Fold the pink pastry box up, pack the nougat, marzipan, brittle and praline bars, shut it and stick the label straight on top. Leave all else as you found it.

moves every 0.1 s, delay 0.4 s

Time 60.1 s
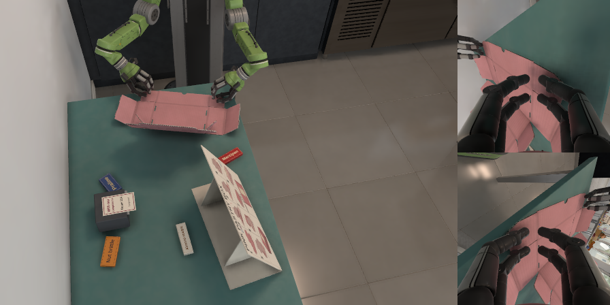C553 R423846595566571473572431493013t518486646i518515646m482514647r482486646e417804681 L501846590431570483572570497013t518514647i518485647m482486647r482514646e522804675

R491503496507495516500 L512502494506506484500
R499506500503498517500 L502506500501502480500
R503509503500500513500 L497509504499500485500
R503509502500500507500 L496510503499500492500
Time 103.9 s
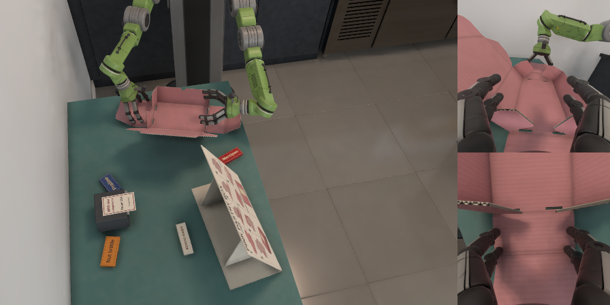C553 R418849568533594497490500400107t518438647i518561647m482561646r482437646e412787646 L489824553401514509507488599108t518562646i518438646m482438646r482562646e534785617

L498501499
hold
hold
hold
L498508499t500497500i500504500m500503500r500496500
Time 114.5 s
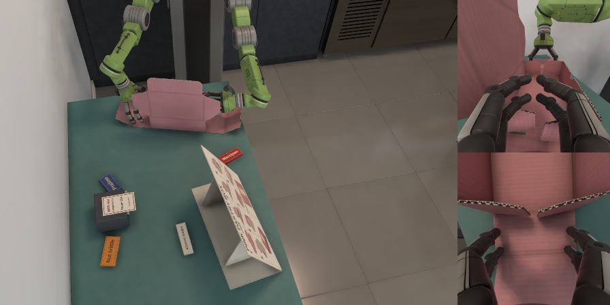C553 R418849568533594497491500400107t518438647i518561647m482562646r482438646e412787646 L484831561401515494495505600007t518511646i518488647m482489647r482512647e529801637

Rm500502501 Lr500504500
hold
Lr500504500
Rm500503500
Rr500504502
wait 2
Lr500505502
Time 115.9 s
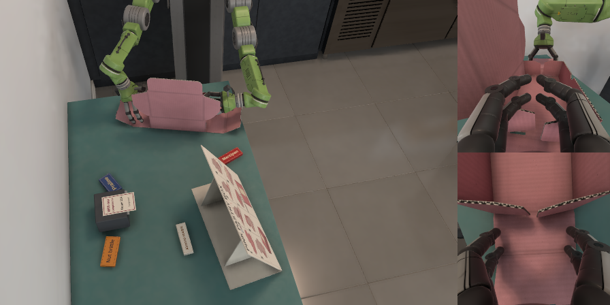C553 R418849568533594497490500400107t518438647i518561647m482562647r482438647e412787646 L484831561401515494495505600007t518511646i518488647m482488647r482512647e529801637

Rr500504501 Lm500498501
hold
Lr500504500
Rm500501500
Rr500504501
Lm500499501r500505501
hold
Lr500506501
Rm500501500r500504501
Rm500501500
Rm500499500
R500505502t500503499i500498499m500496500r500505500
R499498502t500509499i500492499m500491500r500510500
R498489502t500511500i500489500m500487501r500513501 Lm500499500r500505502
R497481501t500509500i500487500m500486500r500513500e499497501
R497479501t500506500i500487500m500487500r500512500e499500500 Le500499501
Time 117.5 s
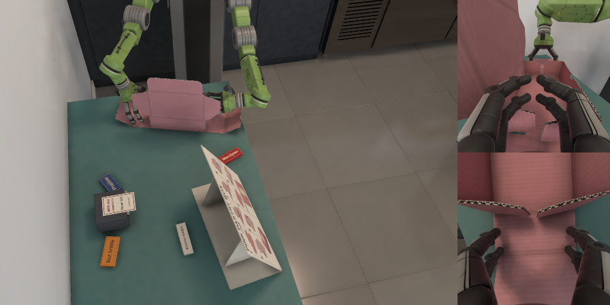C553 R418849568533594497490500400107t518438647i518561647m482563646r482438646e412787646 L484831561401515494495505600007t518511646i518488647m482488647r482511646e529801637

R496480501t500504500i500488500m500488500r500512500
R494481501t500504500i500488500m500487500r500512500
R491484504t500506500i500495500m500495500r500505500 Lr500504500
R488486506500499499500t500508500i500495500m500495500r500505500
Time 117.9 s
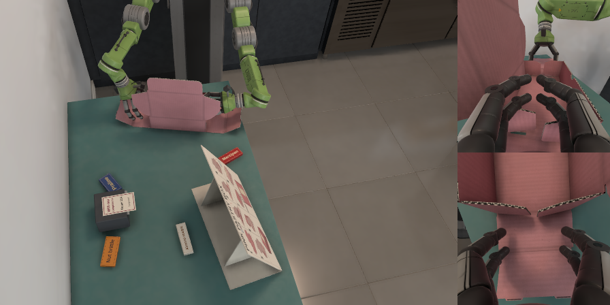C553 R417845569534594497490500401086t518449646i518551646m482552647r482450647e412786646 L484831561401515494495505600007t518511646i518488647m482489647r482512647e529801638

R486490507t500509500i500497500m500497500 Lm500498500r500504500
R484493508500499499500t500502501i500495500m500495500r500505500
R483495509501498499500t500509499i500483497m500482497r500517497
R483495509501498499500t500504500i500499500m500499500r500501500
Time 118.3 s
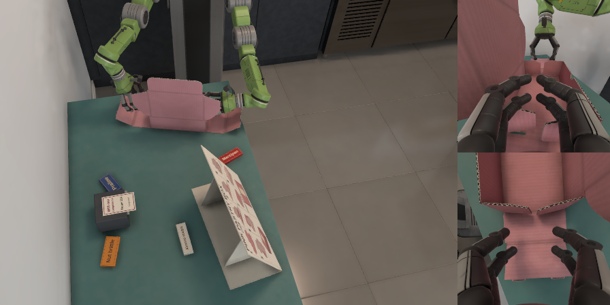C553 R415837569534594496490500401068t518454646i518538646m482538646r482463647e411784647 L484831561401515494495505600007t518511646i518488647m482489647r482512647e529800637

R483495508500499499500t500510499i500492499m500492499r500508499
R484495508500499499500t500499500i500508501m500508501r500491501
R491497506i500506501m500506501 Lm500498501
hold
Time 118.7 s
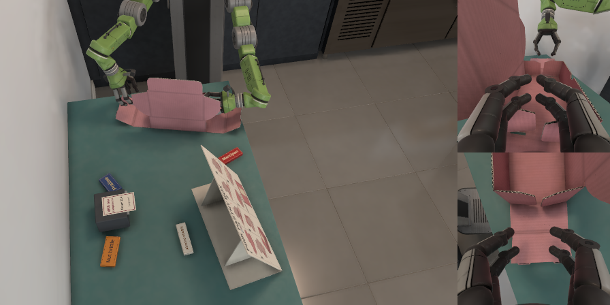C553 R408833573536593497492500400054t518462647i518532646m482532646r482469646e408782648 L484831561401515494495505600007t518511646i518488647m482489646r482511646e529800637

hold
hold
R500500500
Lr500505502
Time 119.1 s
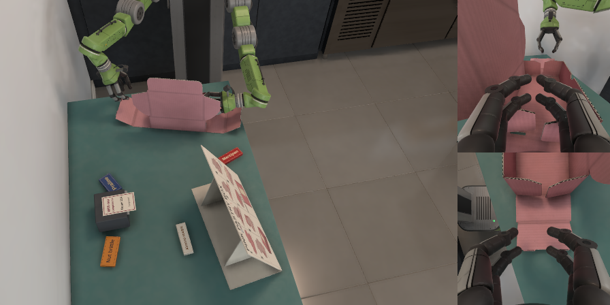C553 R402831576537593497493500400049t518466646i518532646m482532646r482468646e406780650 L484831561401515494495505600007t518511646i518488647m482489646r482511646e529800637

hold
hold
hold
Lr500504500
Lm500499500
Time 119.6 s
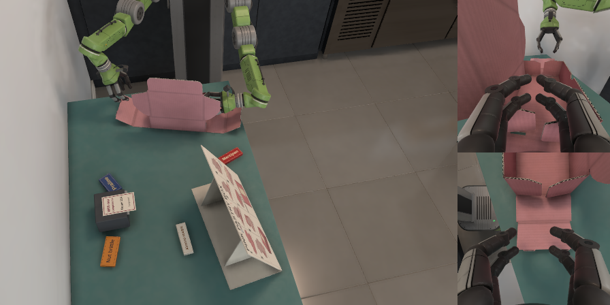C553 R402831576537593498493500400054t518465646i518535647m482535647r482465646e406780649 L484831561401516494495505600007t518511646i518488647m482488647r482512647e529800637

hold
hold
hold
Lm500499501
hold
hold
hold
hold
hold
Lr500505501
hold
Lm500499500
hold
hold
hold
Lm500498500
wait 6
Lr500506501
hold
Lm500498501
hold
Lr500505501
hold
hold
hold
hold
Lr500504501
hold
R494501501500500501500
R477505502500500504500
R464509502500500507500
R461514502500500508500
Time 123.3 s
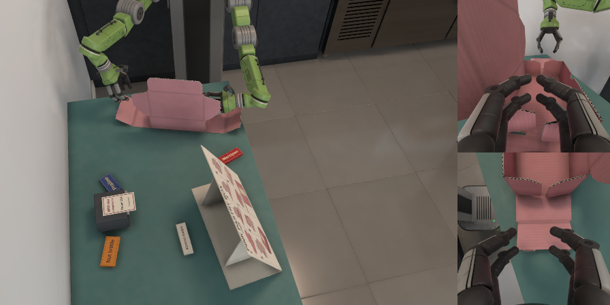C553 R402831576537593498493500400054t518465646i518535647m482535647r482465646e406780649 L484831561401516494495505600007t518511646i518488647m482488647r482512647e529800637

R468520502500500507500
R483528501 Lm500499500
R496531501
R502526501
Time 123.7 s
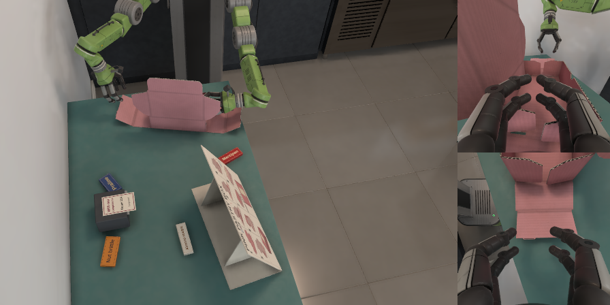C553 R393834577532595498494500400054t518465646i518535647m482535647r482465646e404781649 L484831561401515494495505600007t518511646i518488647m482488647r482512647e529800637

R507518501
R512509500499500500500 Lr500504500
R514501500499500497500
R514495501500500491500
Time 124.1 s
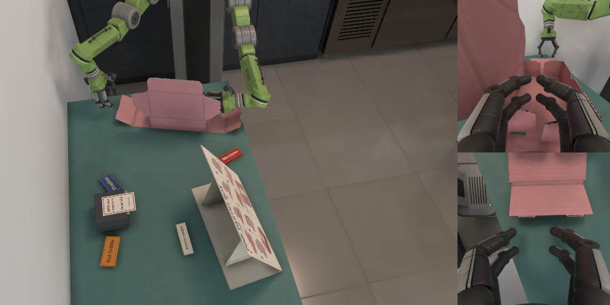C553 R384845577527596499494501400054t518465646i518535647m482535647r482465646e401786648 L484831561401516494495505600007t518511646i518488647m482489647r482512647e529800637

R513494500500500488500
R515496499500500489500
R518501500500500491500 Lr500505502
R520503500499500494500
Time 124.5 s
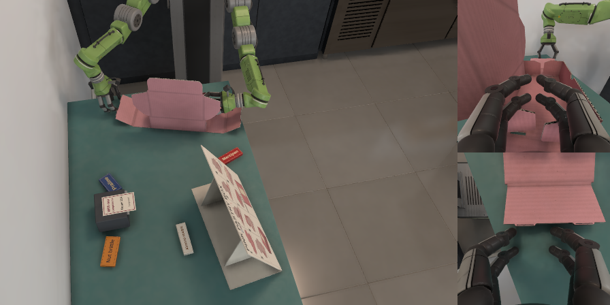C553 R388849577528596498494500400054t518465646i518535647m482535647r482465646e403788649 L484831561401515494495505600007t518511646i518488647m482489646r482511646e529800637

R519501500499500497500
R517496500
R515492501500500499500 Lm500498501r500505501
R512488501500500498500
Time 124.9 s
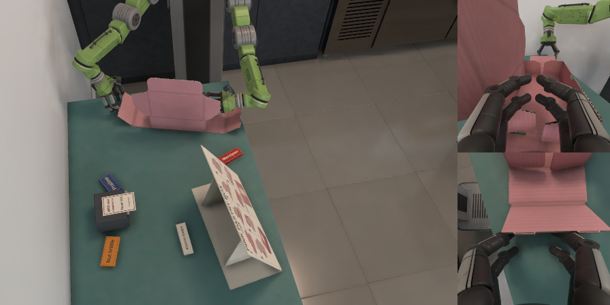C553 R395848577543590498494500400054t518465646i518535647m482535647r482465646e402787648 L484831561401516494495505600007t518511646i518488647m482489646r482511646e529800637

R510487501497494497500
R507488500489480496500t500500501
R505490500482467494500
R505492500477460494500
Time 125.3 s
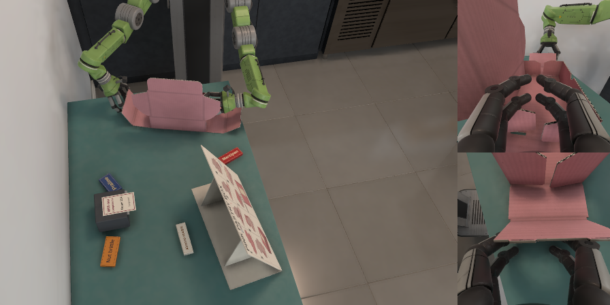C553 R403847576545589496493499400054t518465646i518535647m482535647r482465646e404787650 L484831561401516494495505600007t518511646i518488647m482489646r482511647e529800637

R506493500473457494500i500501500 Lr500503500
R510493500471457495500 Lm500499500
R514491500471459497500 Lr500501500
R520489500473461500500e507510501 Lm500499500
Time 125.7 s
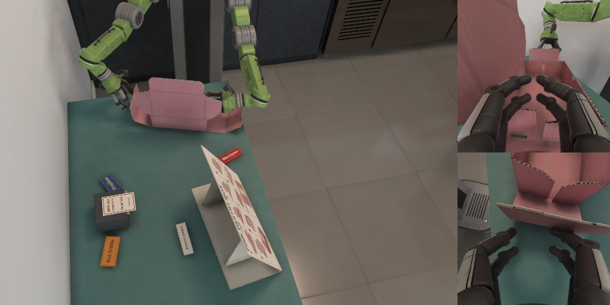C553 R406842576551586496520484403054t518465647i518535647m482535647r482465646e404787649 L484831561401515494495505600007t518511646i518488647m482488647r482513647e529801638

R526487500476465503500i500503500e511510501 Le500502500
R532486500483473507500 Lr500502500
R535488500490483510500 Lr500502500
R536492500496493511500
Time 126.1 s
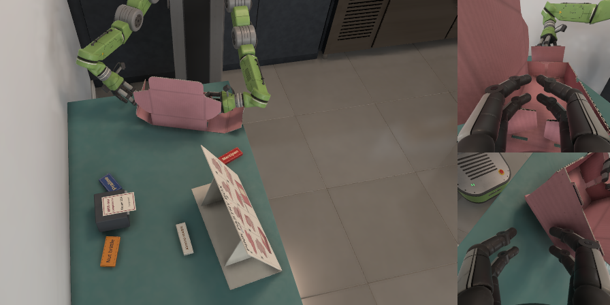C553 R409838576558581496568449447052t518465647i518533646m482535647r482465646e404790649 L484831561401515494494506600007t518511646i518488647m482489647r482513647e529801638

R535498500500498511500i500500501m500503500
R533507499501500510500i500499500
R527511499501500508500i500499500 Lm500498501
R515508500m500503501
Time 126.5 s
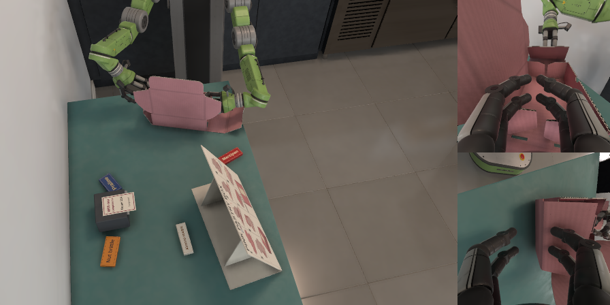C553 R422833575551586496586449493055t518465647i518536646m482533646r482465646e410792650 L484831561401515494494506600007t518511646i518488647m482489646r482512646e529801638

Lm500497501
Rm500499500
Rm500499500
R502501503500502500500t500505499m500496500r500504500
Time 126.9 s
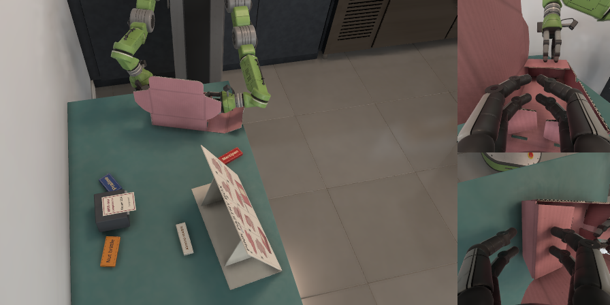C553 R435834574538592498592462495054t518465647i518535646m482535646r482465646e418794650 L484831561401515494494506600007t518511646i518488647m482489646r482511646e529801638

R507501508500504500500m500495500r500505500 Lr500503501
R510502510500505502500t500506499m500499500
R509506507500503507500t500505500m500501500r500505500
R506510503501501510500r500505500 Lm500497500
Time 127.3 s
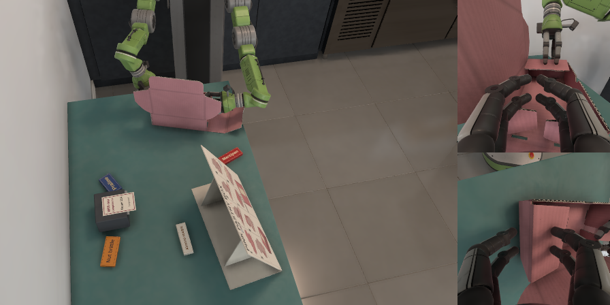C553 R436835574538593498592462495055t518465647i518536646m482536647r482465646e418794650 L484831561401515494494506600007t518511646i518488647m482489647r482511646e529801638

R502511500501500511500t500499500r500501500 Lm500497500
R501512500501500511500t500505499i500491499m500489499r500508499
R500511500501500510500
R499510501501500507500t500506499i500491499r500508498
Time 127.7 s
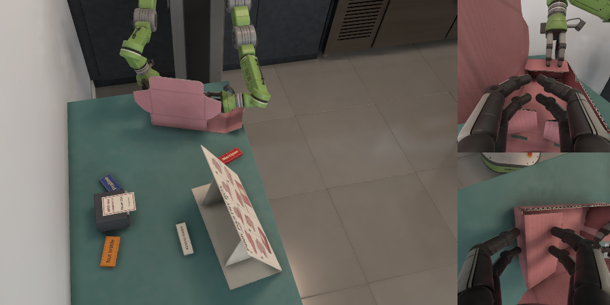C553 R439836577533594496594466490048t518471646i518535646m482534646r482470646e420795654 L484831561401515494494506600007t518511646i518488647m482489647r482511647e529801638

R498509501500500504500t500505499m500494499r500508498 Lm500496501
R498507500500500502500t500507499i500493499m500493499r500510498
R498506500500500501500t500508499i500492499m500492498r500510498
R497505500t500508498i500491498m500491498r500511498
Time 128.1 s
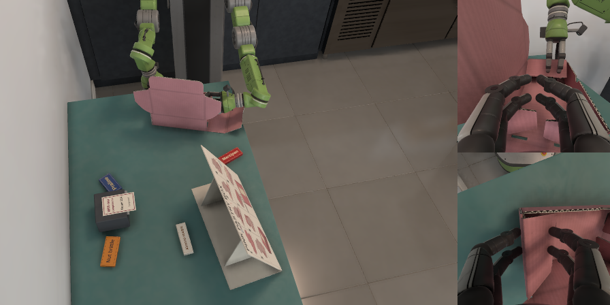C553 R439840577518598498598482490041t518474646i518531646m482530646r482473646e423796653 L484831561401515494494506600007t518511646i518488647m482489646r482511647e529801638

R498504501t500508498i500490498m500490497r500512497 Lm500496502
R498504501500500501500t500508498i500489497m500489497r500512497
R498505500500500502500i500488497m500488497r500512497
R498505500501500504500t500507498i500487496m500486496r500511497 Lm500497501
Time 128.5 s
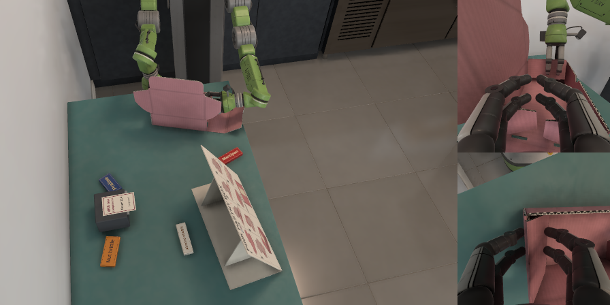C553 R438843577514599498598486490028t518480645i518524645m482523645r482480645e424797653 L484831561401515494494506600007t518511646i518488647m482489646r482511647e529801638

R499505501501500504500i500486495m500485495r500511497
R499505501501500504500t500506498i500485495m500484495r500511497 Lr500504501
R498506501501500505500t500507497i500485494m500484494r500512496 Lm500498500
R498506501501500504500i500484494m500484494r500513496
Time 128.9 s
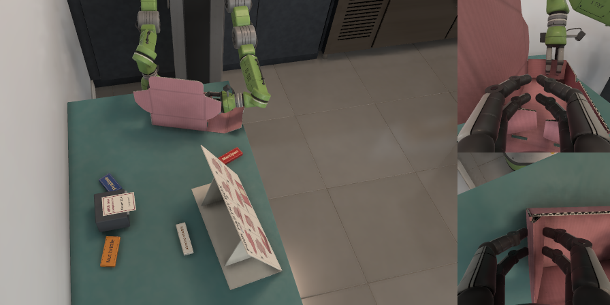C553 R437844577512599498599488489020t518485644i518521645m482520645r482485643e424798654 L484831561401515494494506600007t518511646i518488647m482488647r482511647e529801638

Rt500507497i500484493m500483493r500513495
Ri500483493m500483493r500513495
Rt500507498i500482493m500482492r500514495
Rt500508498m500481492r500515495
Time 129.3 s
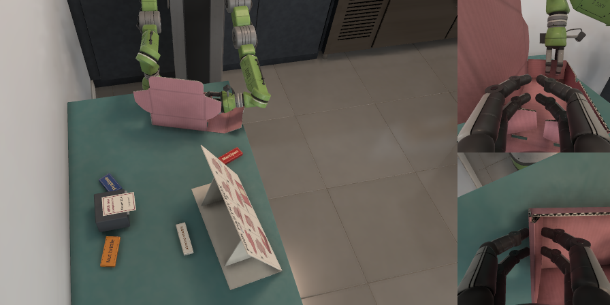C553 R436845577505600499599495490014t518488643i518518644m482517644r482487643e425797653 L484831561401515494494506600007t518511646i518488647m482488647r482511647e529801638

Rt500508497i500481492m500480491r500516494 Lr500504500
Rt500509496i500480490m500479490
Rt500509496i500479490m500478490r500517493
Rt500510496i500478489m500477489r500518492 Lr500505501
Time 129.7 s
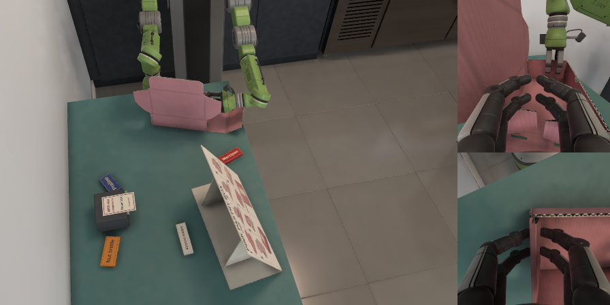C553 R436845577504600499599496489011t518489642i518516644m482516644r482489642e425797653 L484831561401515494494506600007t518511646i518488647m482489647r482511647e529801638

Ri500477489m500477488r500519492
Rt500511495i500476487m500476487r500520491
Rt500512495i500475487m500475487
Rt500512494i500474486m500474485r500521490
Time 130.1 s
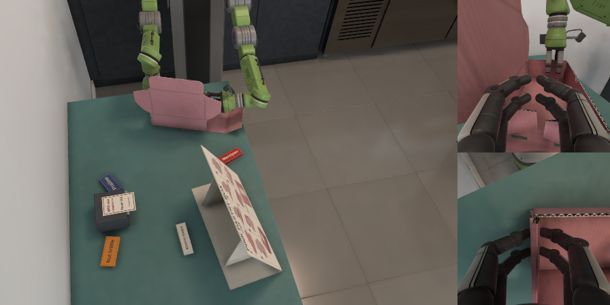C553 R436845577503600499599497489009t518490642i518516644m482515644r482490642e425797653 L484831561401515494494506600007t518511646i518488647m482489646r482511646e529801637

Rt500513494i500473485m500473485r500522490
Rm500472484r500523489
R501502500t500514493i500472483m500471483r500523488
Ri500471483m500471482r500524488
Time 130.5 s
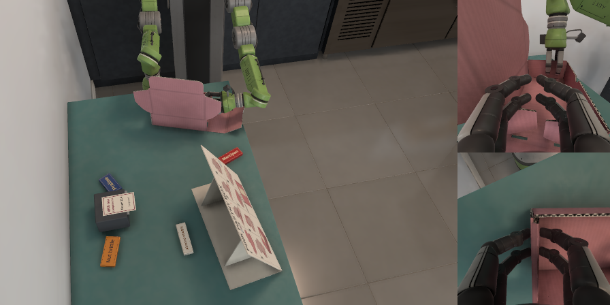C553 R436846577503600499599497489008t518491642i518515644m482514644r482490642e425797653 L484831561401515494494506600007t518511646i518488647m482489646r482511646e529801637

Rt500515492i500470482m500470481r500525487 Lm500497501
hold
hold
Lr500505502
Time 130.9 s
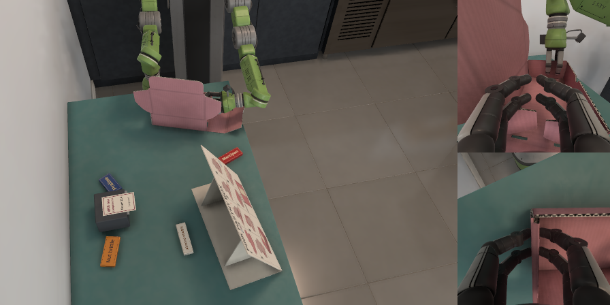C553 R436846577503600500599497489007t518491642i518514643m482513643r482491642e425797653 L484831561401515494494506600007t518511646i518488647m482489646r482511646e529801638

hold
hold
L496484503495501500500i500501500m500499500r500501500
L489466502489504498500r500500499
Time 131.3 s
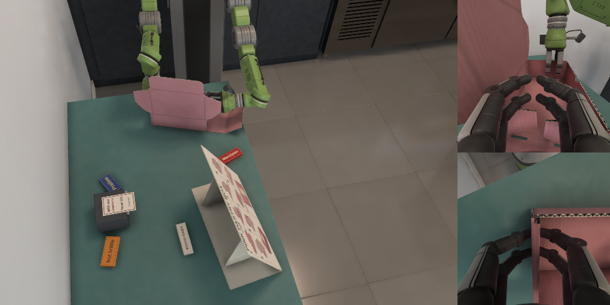C553 R435846577503600500599497489005t518492641i518513643m482512643r482491641e425797653 L484831561401515494494506600007t518511646i518488647m482488647r482511646e529801637

Rt500513494i500471481m500470481r500522490 L477468499476508495500m500501500r500497499
L466485499465512491500m500502500
L461497498460513490500
L460500498459513489500
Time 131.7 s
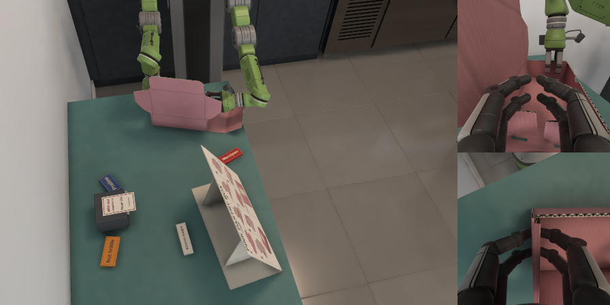C553 R436846577503600500599497489004t518493641i518512643m482512643r482493641e425798653 L483829562401516494495508600007t518511646i518488647m482487647r482514648e529801639

L461501498459513489500
L461501498459513489500
L460502499459513489500
Rt500511495m500470480r500520491 L460502499460513489500
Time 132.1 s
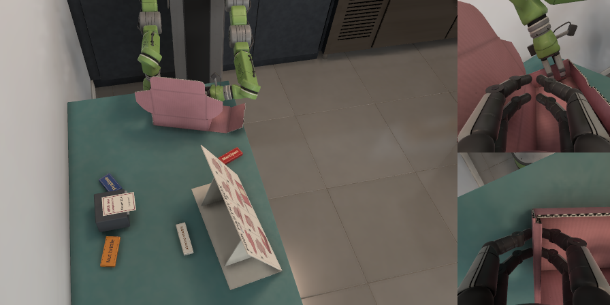C553 R436846577503600500599497490003t518493641i518512643m482512643r482493641e425798653 L470821561403525500513552585006t518511646i518489647m482489647r482512647e524800638

L460505500467511491500
L462507501475508493500
L465511502486504496500
Ri500470480 L470512502495501499500
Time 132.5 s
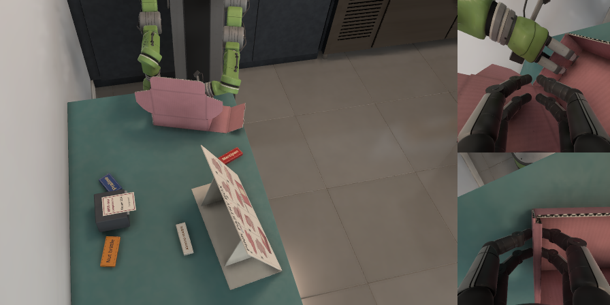C553 R436846577503600500599497490003t518493641i518512643m482512643r482493641e425797653 L453822561408539499536586535006t518511646i518489647m482489647r482511647e516802638

L483508502499499500500
L495503502
hold
hold
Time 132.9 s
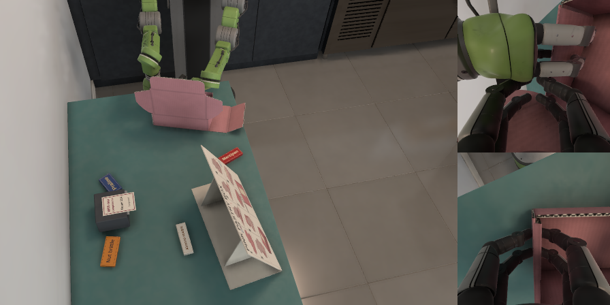C553 R436846577503600500599497490003t518493641i518512643m482512643r482493641e425797653 L437826561411546495546589495006t518511646i518489647m482489647r482511647e509803639

Rt500509497i500473482m500472482r500516494 L500505501
Rt500502500i500481488m500480488r500508499 L500510501
Rt500498502i500487493m500486493r500501502 L501513501
Rt500495503i500492495m500491495r500499502 L503517501
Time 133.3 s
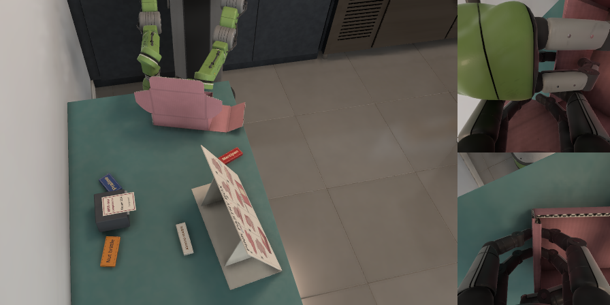C553 R436846577504600499599496489003t518493641i518512643m482512643r482493641e425798653 L432828561411546494546589495006t518511646i518489647m482489647r482511647e508804640

Rt500496502i500498498m500496497r500499501 L504521501t500506503r500508503
Rt500497501i500502500m500500499r500498500 L503523501t500511504r500512504
Rt500498500i500504501m500502500r500498500 L502521502t500515506r500516506
R498500499t500505499i500500502m500499501r500506498 Lt500519507m500502499r500520507
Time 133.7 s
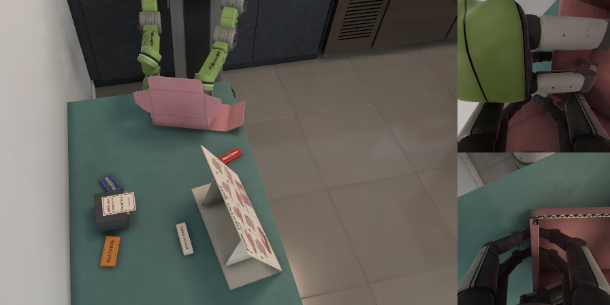C553 R436846577504600499599496489005t518490643i518511642m482511643r482491643e425798653 L432829561411545494546589495001t518506644i518489647m482489647r482505644e508804640

Rt500505499i500500502m500499501r500505498 Lt500522508r500522508
Rt500504499m500498501r500504499 L500517502t499524508r500525508
Rt500501500 Lt499526508r500527508
Ri500498500m500497500 Lt499528508r500528508
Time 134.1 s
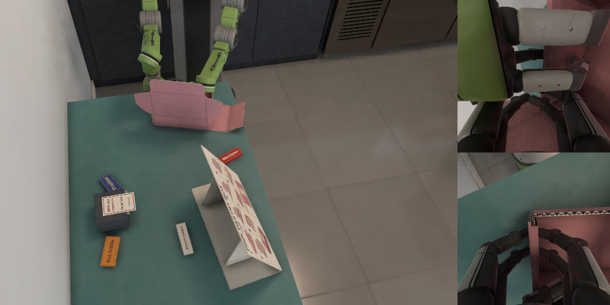C553 R436846578504600500599496490010t518486645i518512642m482512642r482488644e425798653 L434832561411545493545589494000t519499642i518487647m482487648r482499642e508805639

Lt499529509r500530509
Rr500502500 Lt499530509r500531509
Rt500503500i500496499m500494499r500505499 Lt499531509r500532509
Rt500508497i500489495m500487495r500512495 Lt499532508r500532507
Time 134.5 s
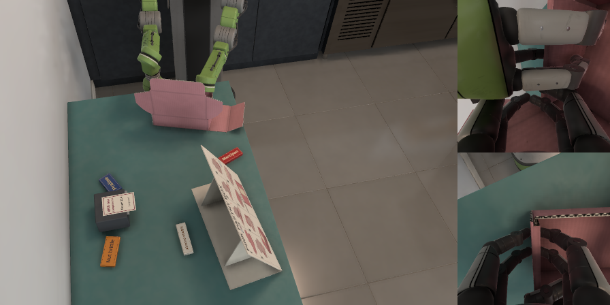C553 R436846578504600500599496489008t518489644i518513644m482513644r482490644e425798653 L433831561411545493545589494000t519501642i518488647m482487647r482501642e508804639

Rt500513494i500483492m500481491r500518491 Lt499532507r500532507
Ri500483492r500518491 Lt499533506r500533506
Lt499534506r500533506
Lt499534506r500533505
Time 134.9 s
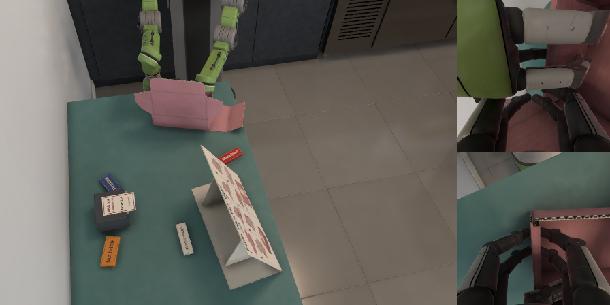C553 R436846578504600499599496489007t518489645i518513644m482513644r482490644e425798653 L433830561411545492545589494000t519505645i518489647m482489647r482505645e508804639

Rm500481491 Lt499534506r500533505
Rt500511495r500517492
Lr500533505
hold
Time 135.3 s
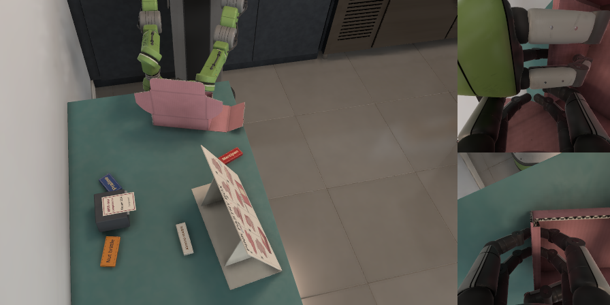C553 R436846578504600499599496489004t518491644i518511644m482512644r482492644e425798653 L433830561411545492545589494003t519508645i518489647m482489647r482508646e508804639

Lt499533506
Rt500508496i500487494m500486493r500513494 L502523502t499536505i500498500m500498500r500536504
Rt500503499i500496498m500495498r500504498 L505508502t499541503i500492500m500492500r500543501
Rt500499500i500501500m500501500r500499500 L510492501t499545501i500487500m500487500r500549498
Rt500498500i500501500m500501500 L522487500t499544498i500483500m500483500r500547495
Rt500498500i500501500m500501500r500498500 L535488499t500538496i500482500m500482500r500538493
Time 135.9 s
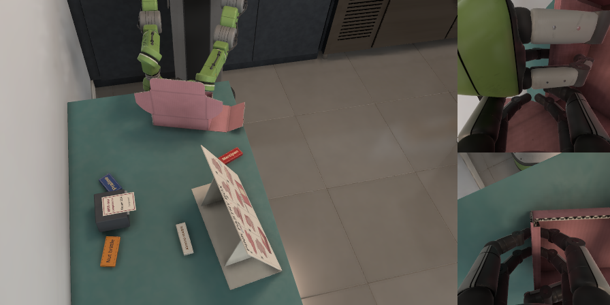C553 R436846578504600499599496489004t518491644i518511644m482512644r482492644e425798653 L433830561411545492545589494004t519509646i518489647m482489647r482510647e508804639

Rt500497500i500502500m500501500r500497500 L540485498t500510498r500499499
R501496502t500493501i500506501m500506501r500492501 L543486500499501499500t501483501r500479502
R500480502t500488501i500512501m500513501r500486501 L547491507501502491500t501476502r500474503
R499463502t500489501i500510502m500511501r500488502 L550495513502504483500t501482500r500482501
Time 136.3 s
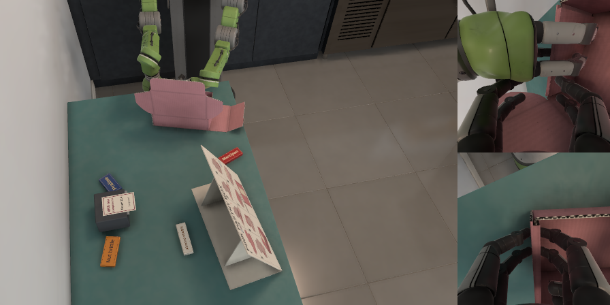C553 R436846577504600500599496490008t518489645i518513644m482514645r482490644e425798653 L440825561412546494547588496060t517551647i518475647m482475647r482555646e510804639

R501455500t500492501m500507501r500491501 L552497516503505479500
R506458498500500497500r500496501 L552498516503505478500
R519472492500500492500 L552497516503504478500t500499500
R532489486500500488500 L552498516504503478500
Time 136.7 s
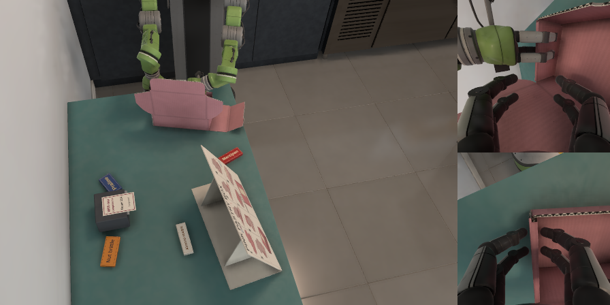C553 R436841577504600499599496489025t518480646i518521645m482522646r482481645e425796653 L459820561416554495554584495059t518540647i518465647m482465647r482541646e516802640

R539499484499500485500t500499500i500501500r500499500 L553499513506498480500
R539506484498500485500 L553500510510490482500
R528520489499500489500 L552502505516477487500
R516534494499500493500 L550503501520465491500
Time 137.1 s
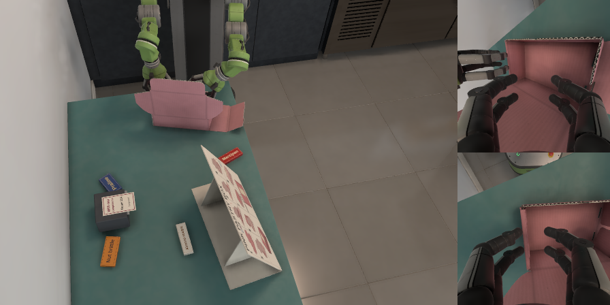C553 R442826574512599499599488489034t518475646i518525646m482526646r482475646e426787650 L482820567436577501577564493054t519535646i518465647m482465647r482536646e520797640

R507540498 L545505499521458493500
R502538500 L538508498520457494500
R500530501 L529512499520457495500
R499522502 L520515500519456495500
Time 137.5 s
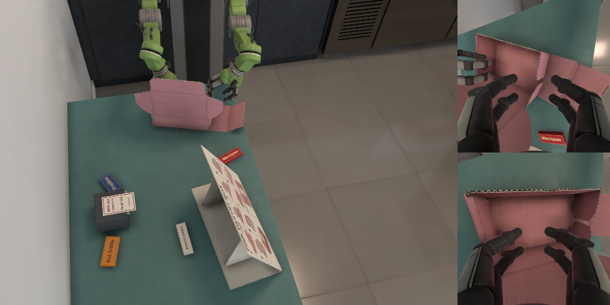C553 R456832568529596498595471490036t518474646i518526646m482526646r482474646e427788644 L505821569454589504587544523054t519535646i518465647m482465647r482535646e524789641

R499517502 L514517500518456495500
R499513501 L511516501517459496500
R499510502 L506510501510475497500
Rt500497502r500498501 L502504500503491499500
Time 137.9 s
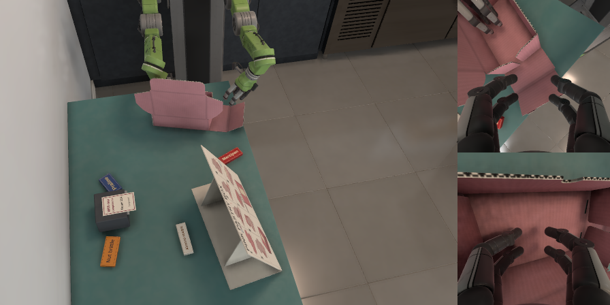C553 R457846567531595497595469490036t518474646i518526646m482526646r482474646e427794645 L520826568460591504554520582054t519535646i518465647m482465647r482535646e529783640

hold
Rt500495503r500496502
Rt500493503r500495502 L502500500500501499500
Rr500494502 L517504502500500496500
